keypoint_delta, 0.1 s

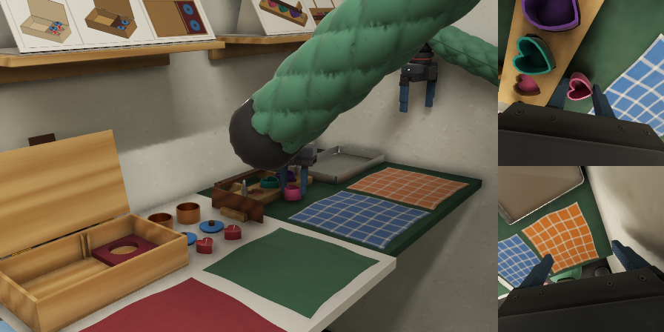R 482 262 1405, 0 100 0, 80 0 60, 110. L 110 442 1214, 0 100 0, 92 0 -39, 42. Camera 475, -1 30 95, 100 2 0

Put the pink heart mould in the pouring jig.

R500500500 L489471502493499500507499498
